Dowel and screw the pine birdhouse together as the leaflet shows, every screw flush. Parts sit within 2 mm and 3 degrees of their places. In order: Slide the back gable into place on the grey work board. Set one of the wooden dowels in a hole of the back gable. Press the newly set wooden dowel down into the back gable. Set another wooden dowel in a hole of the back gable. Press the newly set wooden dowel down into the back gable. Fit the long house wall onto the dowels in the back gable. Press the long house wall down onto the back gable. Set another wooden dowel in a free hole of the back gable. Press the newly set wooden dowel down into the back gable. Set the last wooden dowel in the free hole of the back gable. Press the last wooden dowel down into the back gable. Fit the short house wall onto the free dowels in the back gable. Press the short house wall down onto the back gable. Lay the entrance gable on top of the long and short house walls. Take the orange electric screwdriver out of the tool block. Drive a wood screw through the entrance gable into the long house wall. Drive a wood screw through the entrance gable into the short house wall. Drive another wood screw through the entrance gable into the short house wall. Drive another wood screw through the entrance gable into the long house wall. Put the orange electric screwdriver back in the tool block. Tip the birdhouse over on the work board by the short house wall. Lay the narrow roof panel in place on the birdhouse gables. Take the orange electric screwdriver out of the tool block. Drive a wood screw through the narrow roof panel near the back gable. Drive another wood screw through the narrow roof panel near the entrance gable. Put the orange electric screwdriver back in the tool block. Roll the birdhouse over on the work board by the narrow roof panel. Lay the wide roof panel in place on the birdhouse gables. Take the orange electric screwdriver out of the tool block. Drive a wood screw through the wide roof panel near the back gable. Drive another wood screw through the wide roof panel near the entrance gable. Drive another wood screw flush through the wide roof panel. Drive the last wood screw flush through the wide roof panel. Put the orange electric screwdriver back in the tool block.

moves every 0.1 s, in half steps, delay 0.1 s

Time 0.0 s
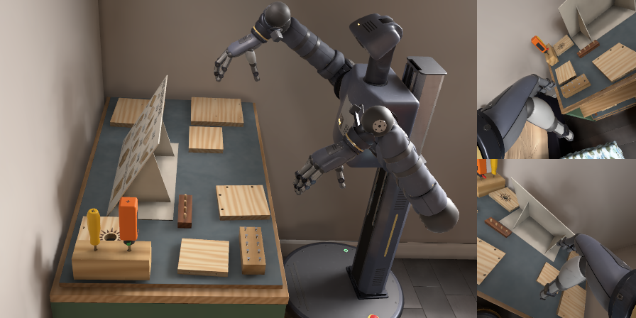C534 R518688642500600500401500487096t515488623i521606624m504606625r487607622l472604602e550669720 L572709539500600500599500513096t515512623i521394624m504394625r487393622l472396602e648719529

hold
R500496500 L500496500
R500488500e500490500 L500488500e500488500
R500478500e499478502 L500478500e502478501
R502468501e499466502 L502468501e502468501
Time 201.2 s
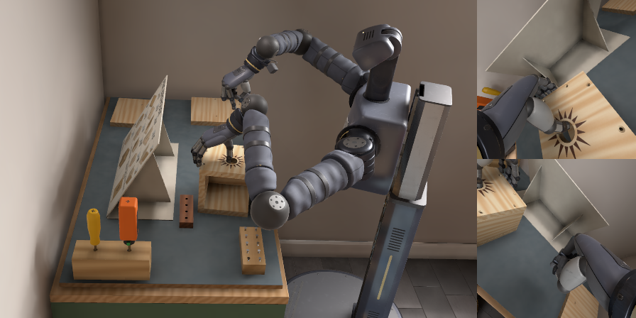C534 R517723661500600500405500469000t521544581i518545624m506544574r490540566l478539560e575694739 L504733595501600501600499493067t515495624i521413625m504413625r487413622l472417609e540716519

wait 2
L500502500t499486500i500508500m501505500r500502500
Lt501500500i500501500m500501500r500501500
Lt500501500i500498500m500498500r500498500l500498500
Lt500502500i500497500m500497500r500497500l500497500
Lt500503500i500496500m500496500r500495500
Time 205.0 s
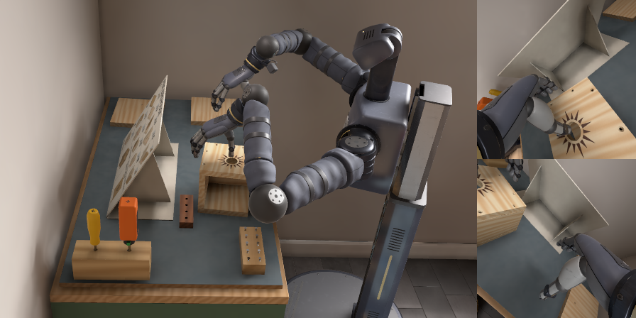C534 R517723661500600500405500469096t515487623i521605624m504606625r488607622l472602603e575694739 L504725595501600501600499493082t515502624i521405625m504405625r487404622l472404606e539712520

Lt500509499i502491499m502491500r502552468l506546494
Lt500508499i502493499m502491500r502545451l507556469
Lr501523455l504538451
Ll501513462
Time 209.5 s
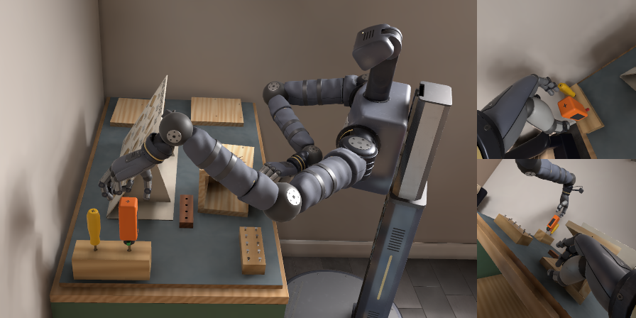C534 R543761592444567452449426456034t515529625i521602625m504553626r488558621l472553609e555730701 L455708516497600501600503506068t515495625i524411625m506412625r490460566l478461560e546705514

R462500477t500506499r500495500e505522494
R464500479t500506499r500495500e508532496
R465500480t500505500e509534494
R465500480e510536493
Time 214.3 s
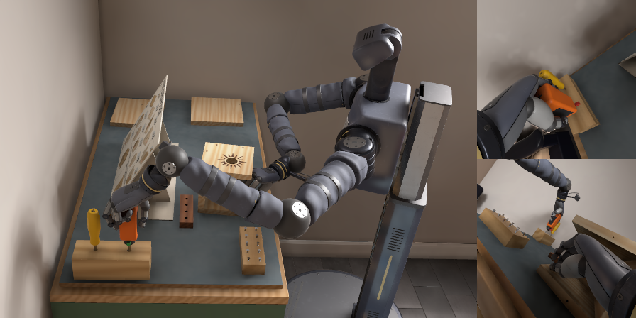C534 R529761584444567452449426456000t515542625i521563625m504550625r487552622l472553609e557739698 L455730516500600500600500506043t515484625i524426626m506426626r490460566l478461560e551713509

Ri500496500 L503500500t500499500i500501500
Ri500496500 Lt501488498i499506499m500507498r500500499l501500499
Ri500496500 Lt502476494i499513497m499514496r500500497l501500497
Ri500495500 Lt503467489i498519494m499518493
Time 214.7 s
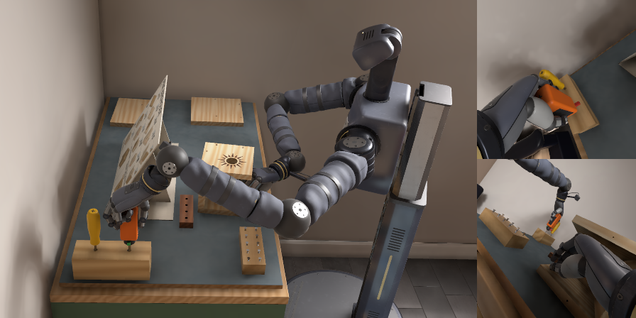C534 R529761584444567452449426456000t515542625i521558625m504550625r487552622l472553609e557739698 L455730516500600500600500506039t515481625i524427626m507427626r490460566l479461560e552713508

Ri500495500 Li498518495m499517494r500500497
Ri500495500 Lt502467489i498520495m500518494r500500497l500500498
Rt500511496i499494498m500497499 Li498519495r500500497l500500498
Rt500507498i499498499m500499500 Lr500500497l501500498
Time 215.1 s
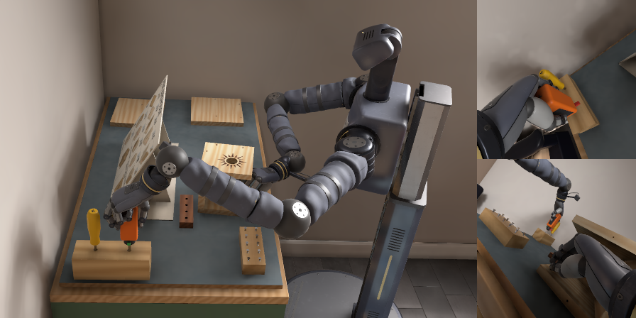C534 R529761584444567452449426456000t515542625i521554626m504550625r487552622l472553609e557739698 L455730516500600500600500506036t516479624i523428625m506429625r490460563l479460557e552713508

Rt500505499 Lr500500497l501499498
hold
R502504501t500503499i500498499 Lr500499497l500500498
R502510501 Ll500500498
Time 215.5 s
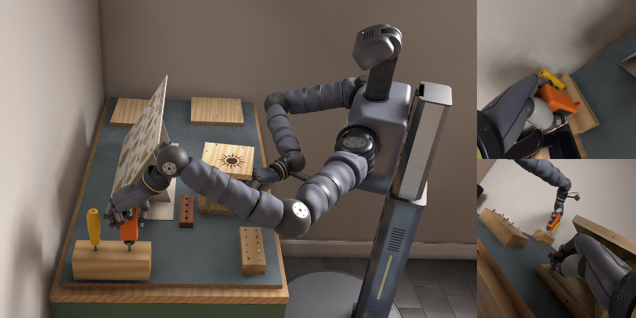C534 R529761584444567452449426456000t515544625i521554626m504550625r487552622l472553609e557739698 L455730516500600500600500506036t515479624i524428625m507428625r490460559l479460554e552713508

R500510500
R500508500
R502508501t500508497i500494498m500498498 Lt503467489r499499499l500499499
R503510502t504531483i499481492m501491495
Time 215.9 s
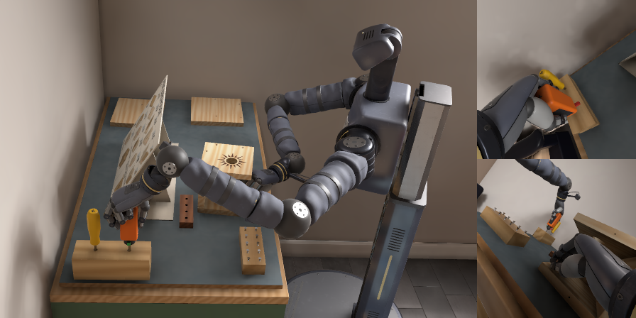C534 R529763584444567452449426457000t515545624i521555626m504551626r487551622l472553609e557740698 L455730516500600500600500506036t515479624i524428625m507428625r491459557l479460552e552713508

R503510502t508547463i498470483m502484490
R503510502t510549456i499467479m502483489 Lr500498499l500499499
R502508501t509542465i502469482m501485491
R503510502t507534474i499475486m502486493r500495500l500496500
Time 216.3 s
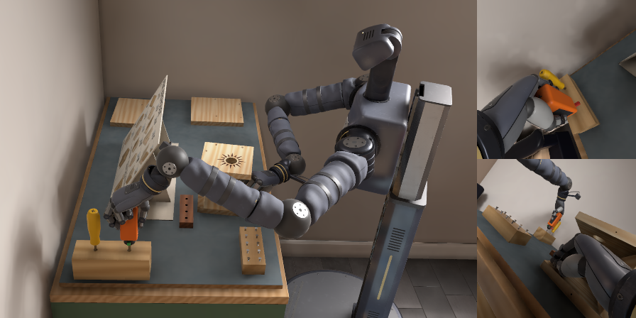C534 R530764584444567451449426457000t514554620i521555625m503551625r487551622l472553609e558741698 L455730516500600500600500506036t515479624i524428625m507428625r490458556l478458551e552713508

R503512502t505525482i499481491m501488495
R503514502t502518487i499484494m500490496
Rt502510492i501488496m501492497
R498516503t501502497i503492498m503494498r501497498
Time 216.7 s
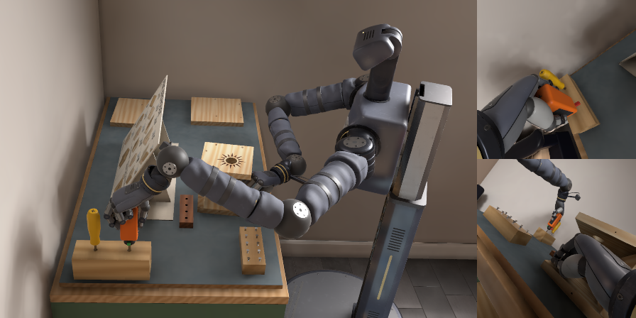C534 R530764584443566451450425457000t513555619i521555626m501552626r487548623l472549609e558742698 L455730516500600500600500506036t515479624i524428626m507428626r490457556l478458551e552713508

Rt500489503i500502502m503496499r501498498
R499516502t499485505i500506503m502497499r501498499
hold
R498516499r500499499
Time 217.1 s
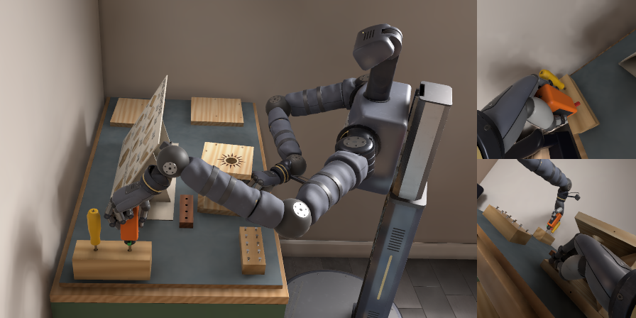C534 R530764585443566451450425457000t514554617i523553626m503552626r487548622l472549609e558742699 L455730516500600500600500506036t515479624i524428625m507428625r490457556l478458551e552713508

Rt498489504
Ri501504501
L497498500
R498516499 L497482500e496490502
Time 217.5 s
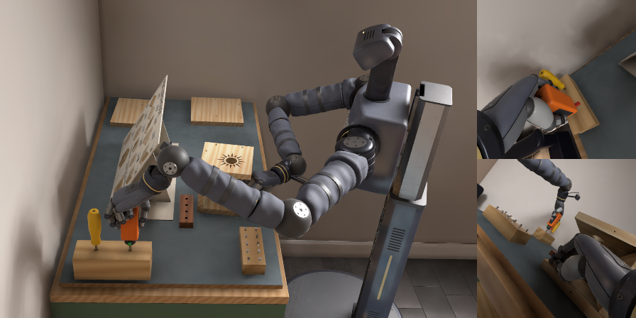C534 R530765585443566451450425457000t514553617i523553626m503552626r487548621l472549609e558742699 L455730516500600500600500506036t515479624i524429625m507428625r490457556l478458551e552713508

R498518499t497490503 L498460499
Ri499500500 L500442500
Rt498498501i499497499m501495498 L499432502
Rt499499502i499496499 L505428504500502500500
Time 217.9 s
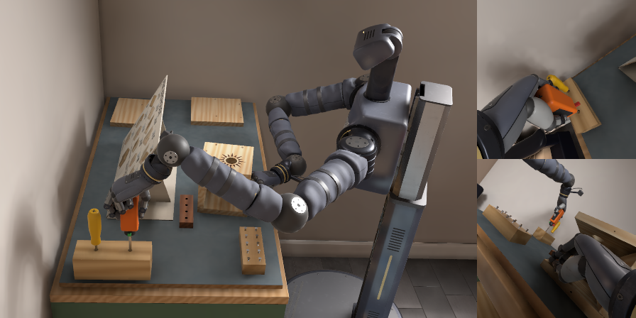C534 R530765585443566452450425457000t514548618i524556627m503553626r487548622l472549609e558742699 L455721516500600500600500506036t515479624i524429625m507429626r490457556l478458551e550710510

Ri499496499 L516430509500504500500
Rt500500503i499497499 L545452520500512500500
Ri498497498 L576478535500522500500
L594494541500528500500
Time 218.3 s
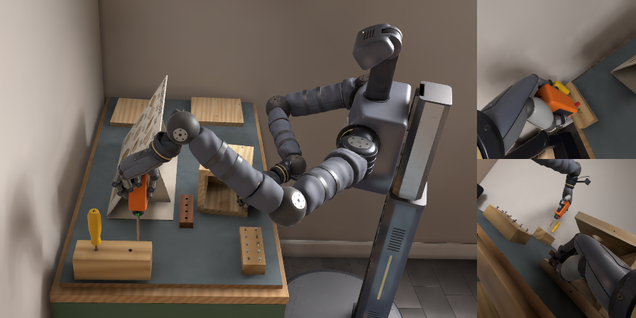C534 R530765585443566451450425457000t514550620i523555627m503553626r487549622l472549609e558742699 L462708520500600500600500499036t515479624i524429625m507429626r490457556l478458551e548707511

Rt501499502i499496498 L596500545501530498500
Ri499495498 L598504546501530498500
Rt501499501 L598506546501530498500
Rt501499501 L598504546502530497500
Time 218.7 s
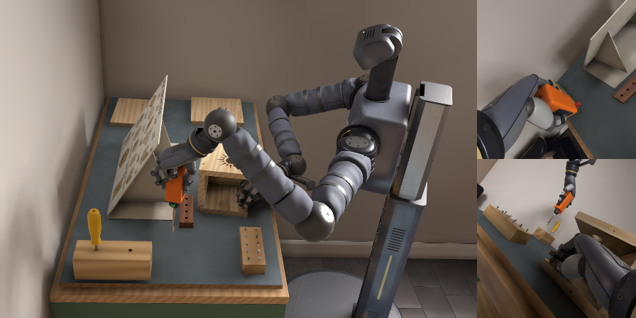C534 R530765585443566451450425457000t514551621i522556626m503554626r487549622l472549609e558742699 L484708530499600499597501477036t515480624i524429625m507429626r490457556l478458551e564708501

Rt502500501 L596504548502530497500
L596506548501528498500e569496476
L598504546501528498500e565500482
L598504546502530497500e562502486
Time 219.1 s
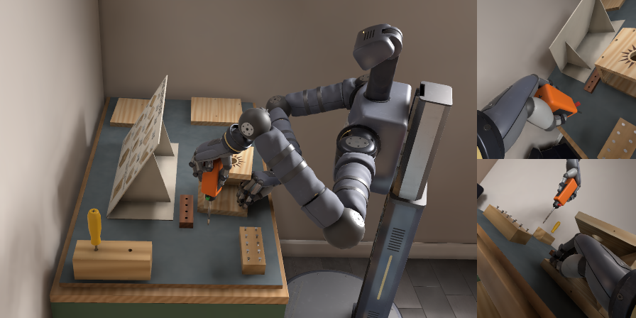C534 R530765585443566451450425457000t514552621i522556626m503554626r487549622l472549609e558742699 L506709540499600499590500456036t515480624i524429625m507429626r490457556l478458551e580707495

L596506545502530497500e560502489
R497518498 L584512541501526498500e555502493
L565522532501520498500e551504495
L538532520502512497500e542506496
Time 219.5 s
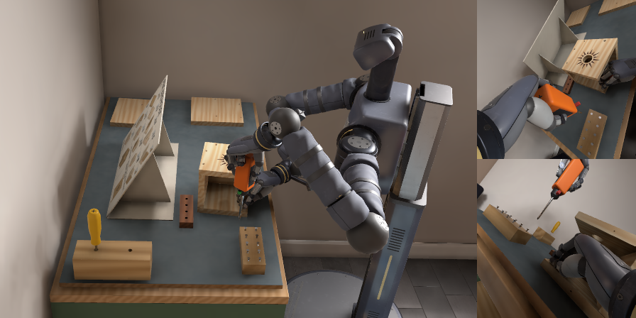C534 R530765585443566452450425457000t514552621i522556626m503554626r487549622l472549609e558742699 L526711550500600499579500439036t515480624i524429625m507429626r490457556l478458551e593707493

Rr501498499 L511538505e537504497
L498528499e520500500
L497512498e508502499
hold
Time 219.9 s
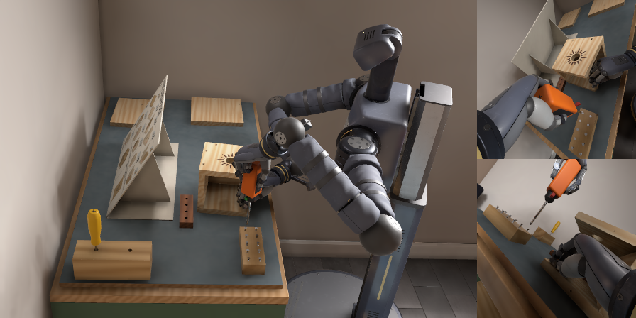C534 R530765585443566452450425457000t514552621i522556626m503554626r487549622l472549609e558742699 L529717552501600500577499436036t515480624i524429625m507429626r490457556l478458551e601708492

Rr500499499
hold
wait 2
L494502498
L492502497
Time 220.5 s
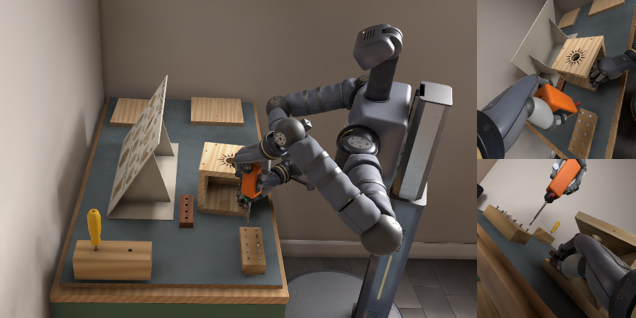C534 R530765585443566451450425457000t514552621i522556626m503554626r487549621l472549609e558742699 L529718551501600500577500436036t515480624i524429625m507429626r490457556l478458551e601708492

L495500496
hold
Lt504467489m498518493
hold
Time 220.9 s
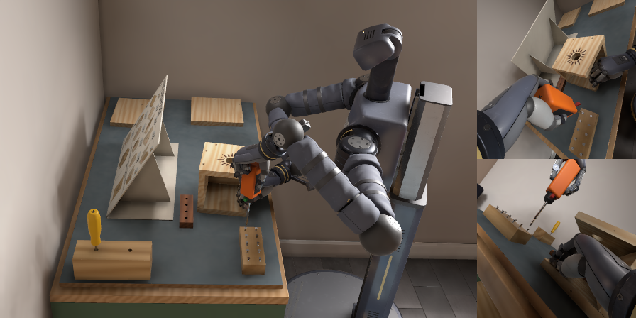C534 R530765585443566451450425457000t514552621i522556626m503554626r487549621l472549609e558742699 L529718551501600500577499436036t515480624i524429625m507429626r490457556l478458551e601708492

L497504500
L496508502
L497510500
L497510500
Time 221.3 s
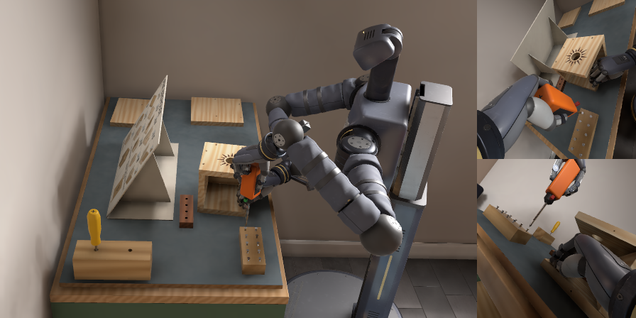C534 R530765585443566451450425457000t514552621i522556626m503554626r487549621l472549609e558742699 L529719552501600500577499436036t516480624i523429625m505429625r490457556l478458551e601708492

L497510500
L498508499
L498508499
L497508498
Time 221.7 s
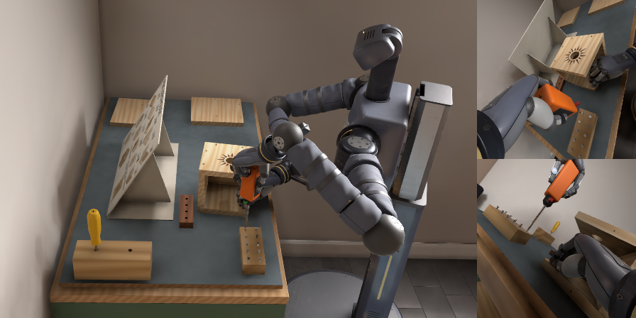C534 R530765585443566451450425457000t514552621i522556626m503554626r487549621l472549609e558742699 L529720552501600500577500436035t517480624i523429625m505429625r490457556l478458551e602708492

R497518498 Lt502466489m500517494
hold
hold
hold
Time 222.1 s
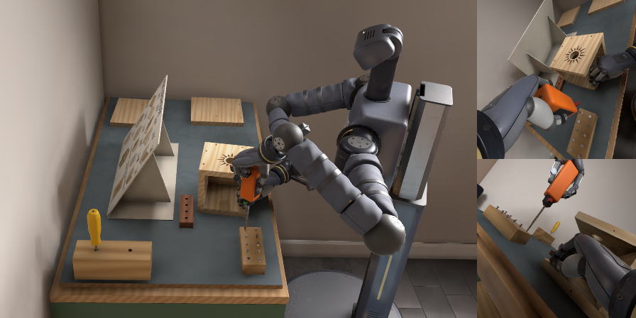C534 R530765585443566451450425457000t514552621i522556626m503554626r487550621l472549609e558743699 L529721552501600500577500436035t516480624i523429625m506429625r490457556l478458551e602708492

L497506498
Lt501466489
hold
hold
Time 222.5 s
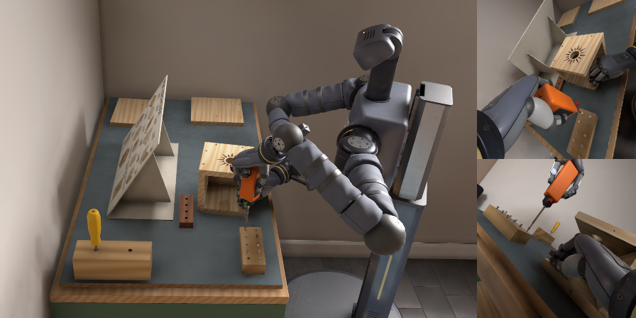C534 R530765585443566451450425457000t514552621i522556626m503554626r487550621l472549609e558743699 L529721552501600500577500436035t516480624i523429625m506429625r490457556l478458551e603708492

hold
hold
L498490499
L498474499
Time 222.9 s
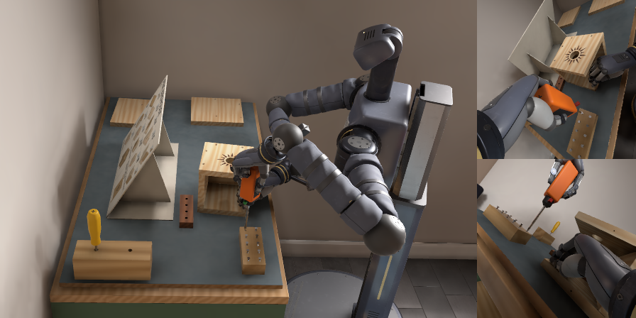C534 R530765585443566451450425457000t514552621i522556626m503554626r487550621l472549609e558743699 L529721552501600500577500436035t516480624i523429625m506429625r490457556l478458551e603708492

L497456498
L498450499
L498454499
L498464499
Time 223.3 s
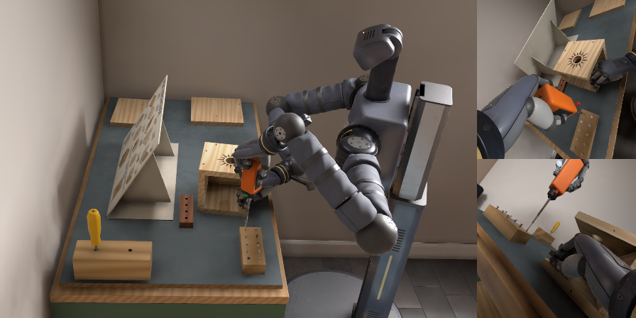C534 R530765585443566451450425457000t514552621i522556626m503554626r487550621l472549609e558743699 L529713552501600500577500436036t515480624i523429625m506429625r490457556l478458551e597708492

L498480499
hold
hold
L497500498
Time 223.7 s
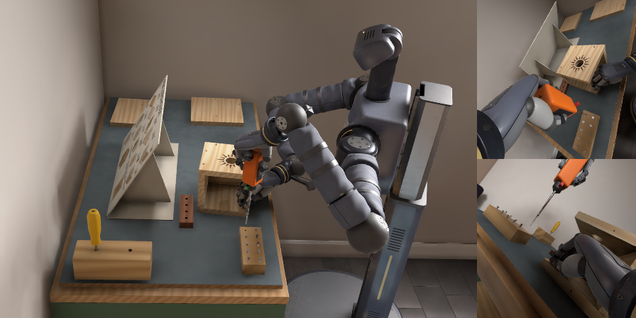C534 R530765585443566451450425457000t514552621i522556626m503554626r487550621l472549609e558743699 L529708552501600500577499436036t515480624i523429625m506429625r490457556l478458551e593707493

L497502498
L495518496500500497500t501467489
L494536495499500494500
L492542494500500493500
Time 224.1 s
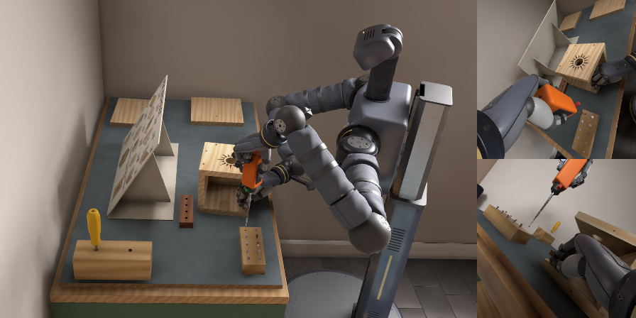C534 R530765585443566451450425457000t514552621i522556626m503554626r487550621l472549609e558742699 L529711551502600500577498436036t515480624i523429625m506429625r490457556l478458551e594707493

L495538494
L496530495499500494500
Lt504466489
R495520496r501499500
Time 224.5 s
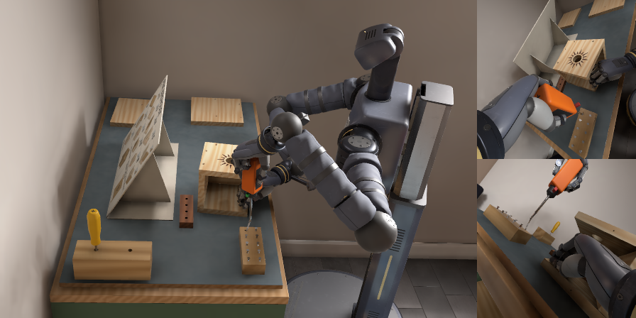C534 R531765585443566451450425457000t514552621i522557626m503555627r487550621l472549609e558743699 L529714551505600500577497437035t513481624i523430625m506430625r490457556l478458551e597707492

L494526498500502497500
L497528498
L497522498
L495508496
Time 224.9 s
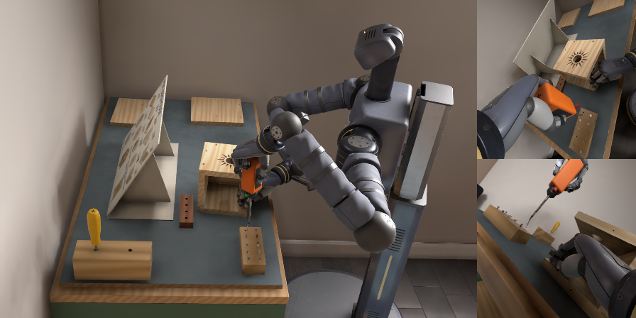C534 R531765585442566451450425457000t514553621i522557626m503556627r488551622l472549609e559743699 L529714551505600500577497437035t514481624i523430625m506430624r490457556l478458551e596707492

L495494496
L497478498
R495520496 L498466499
L498464499
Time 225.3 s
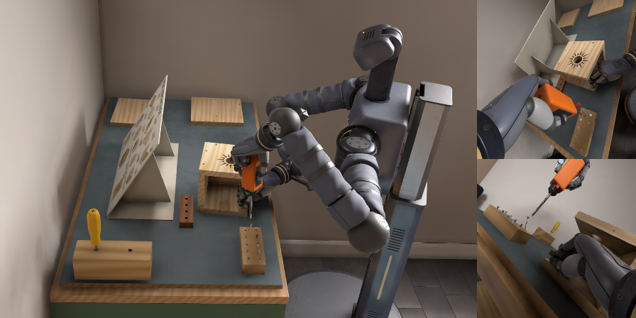C534 R530765585443566451450425457000t514552621i522557626m503555627r488550622l472549609e559743699 L529710551506600500577495436036t515481624i523430625m506430625r490457556l478458551e593707493

R495518496 L496474499
L496488499
hold
hold
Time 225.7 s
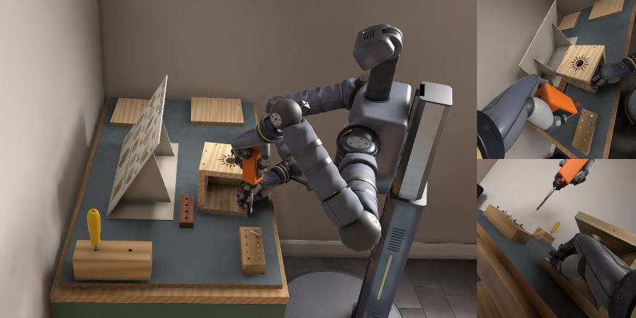C534 R530765585443566451450425457000t514552621i522557626m503555627r488550622l472549609e558743699 L529706551506600500577495436036t515481624i523430625m506430625r490457556l478458551e589707493

hold
L513510502500500503500
L528522506504500505500e552508493
L531534505505500506500
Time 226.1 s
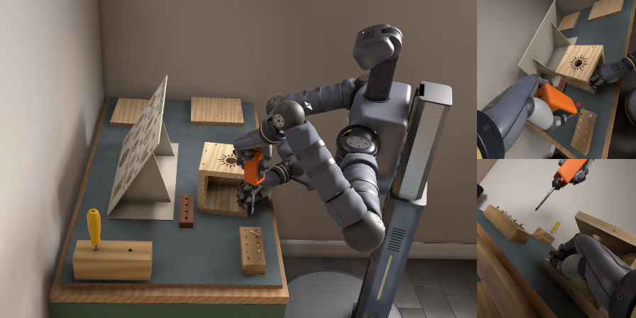C534 R530765585443566451450425457000t514552621i522557626m503555626r488550622l472549609e559743699 L531708552504600500577497436036t515481624i523430625m506430625r490457556l478458551e591707493

L525544503504500505500
L513544502
L503536500t503465489
L497520498
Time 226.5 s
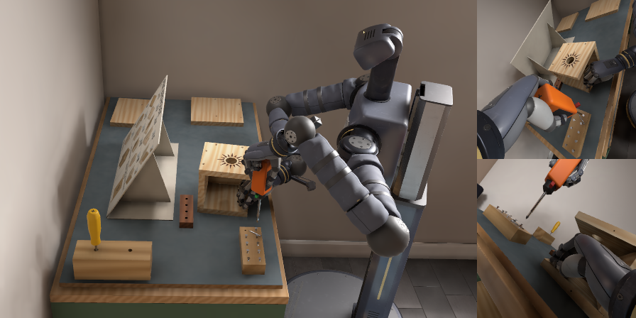C534 R530765585443566452450425457000t514552621i522557626m503555626r488550622l472549609e559743699 L536716553501600502577500436036t515481624i523430625m506430625r490457556l478458551e605709492

hold
hold
hold
L497504498
L497508498
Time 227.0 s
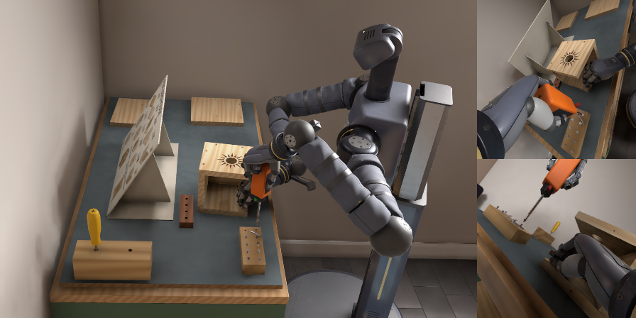C534 R530765585443566451450425457000t514552621i522557626m503555626r488550622l472549609e559743699 L536718553501600502577500436036t515481624i523430625m506430625r490457556l478458551e607709492

L498512499
L498512499
L497510498
L497508498
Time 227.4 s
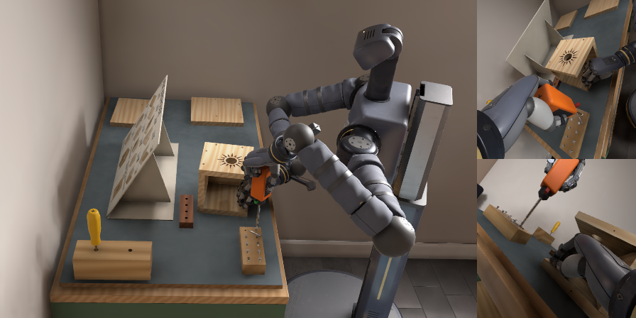C534 R530765585443566451450425457000t514552621i522557626m503555626r488550622l472549609e559743699 L536720553501600502577500436036t515481624i523430625m506430625r490457556l478458551e608709493

L497508498
hold
hold
hold
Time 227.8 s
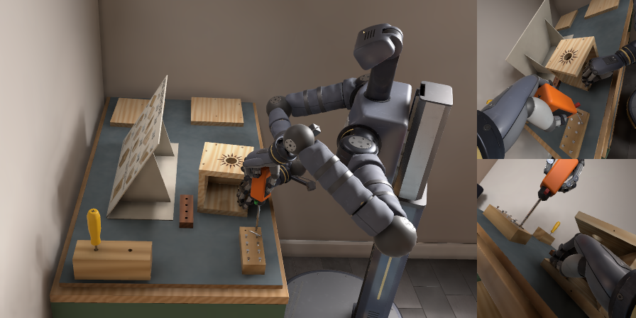C534 R530765585443566451450425457000t514552621i522557626m503555627r488550622l472549609e559743699 L536721553501600502577501436036t514481624i523430625m506430625r490457556l478458551e609709493

hold
L497504498
hold
L497506498
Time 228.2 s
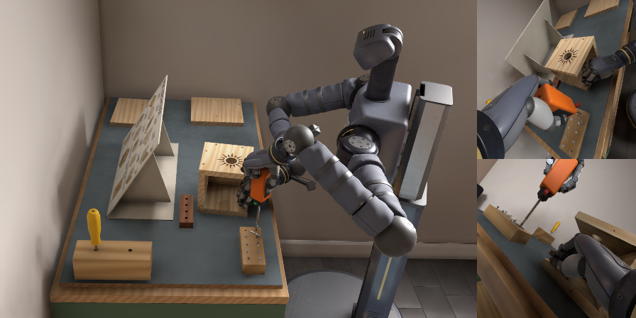C534 R530765585443566451450425457000t514552621i522557626m503555627r488550622l472549609e559743699 L536721553501600503577501436036t515481624i523430625m506430625r490457556l478458551e609709493

Lt502465489i499517495m500517493
hold
hold
hold
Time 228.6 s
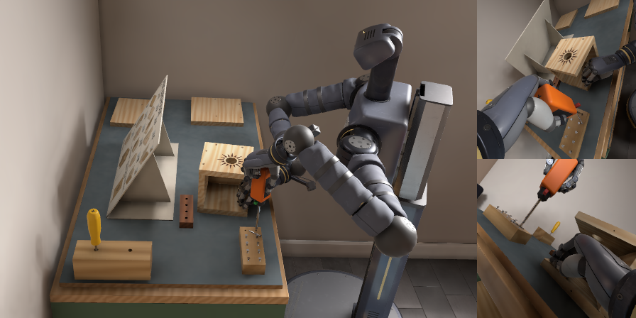C534 R530765585443566451450425457000t514552621i522557626m503555627r488550622l472549609e559743699 L536721553501600503577501436035t514481624i524430625m507430625r490457556l478458551e609709493

L497490498
L498472499
L496456499
L496450499
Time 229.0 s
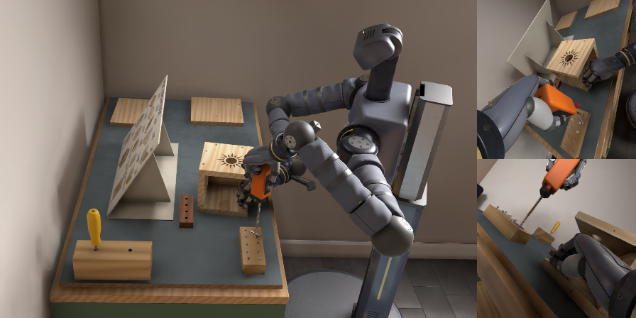C534 R530765585443566451450425457000t514552621i522557626m503555626r488550622l472549609e559743699 L536717553502600502577500436035t513481624i525430625m507430625r490457556l478458551e607709493

L497454498
L498464499t505465489
L498480499
hold
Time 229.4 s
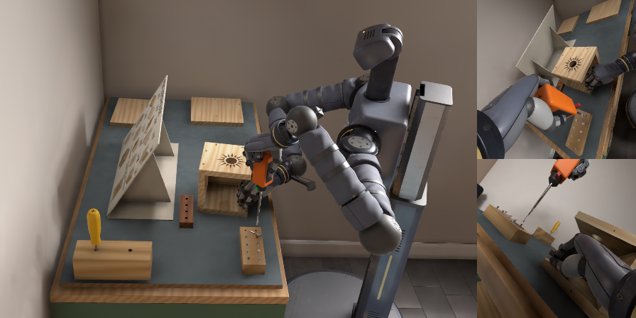C534 R530765585443566451450425457000t514552621i522557626m503555626r488550622l472549609e559743699 L536708553501600502577500436035t513481624i525430625m507430625r490457556l478458551e600708492

hold
hold
L494476501
L490450503
L485428507
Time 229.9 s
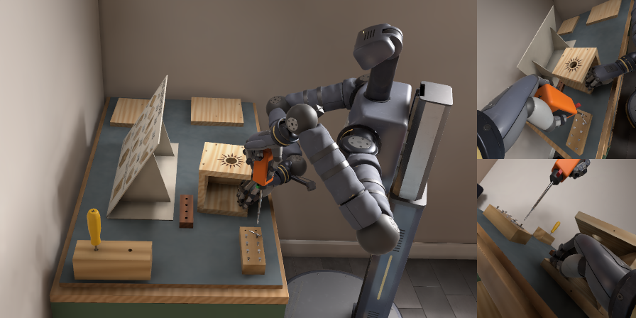C534 R530765585443566452450425457000t514552621i522557626m503555626r488550622l472549609e559743699 L536706553501600502577500436035t514481624i525430625m507430625r490457556l478458551e597707492

L483416510
L482424512
L481440513
L479448515e423474538
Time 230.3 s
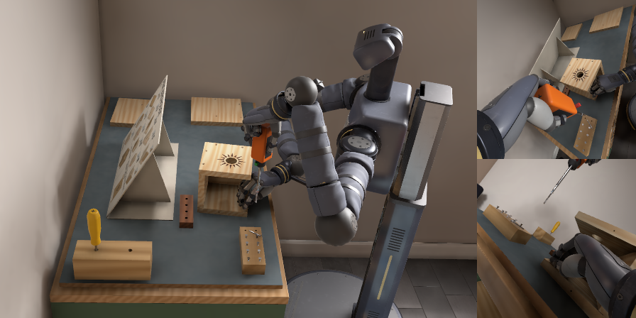C534 R530765585443566451450425457000t514552621i522557626m503555626r488550622l472549609e559743699 L533689555501600503577501436035t514481624i525430625m507430625r490457556l478458551e572706498

L474450518t506465489e452460529
L454452536e446456537
L432460557e438452549
L417476571e450456545
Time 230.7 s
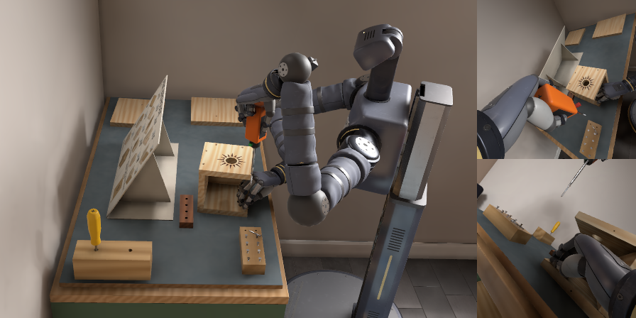C534 R530765585442566452450425457000t514552621i522557626m503555626r488550622l472549609e559743699 L525677562502600502577500436036t516481624i525430625m507430625r490457556l478458551e553696509

L414492571e462464539
L414500568e458474544
L415502567e458476548
L421508564e462484546
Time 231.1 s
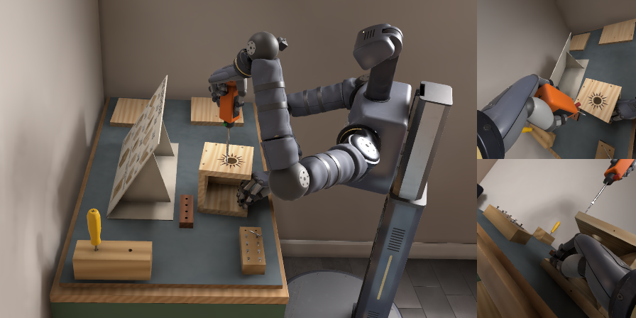C534 R530765585443566452450425457000t514552621i522557626m503555626r488550622l472549609e559743699 L509675576502600502577500436036t516481624i525430625m507430625r490457556l478458551e546690516

L435514552e467496538
L463528527
L486536505
L496524495
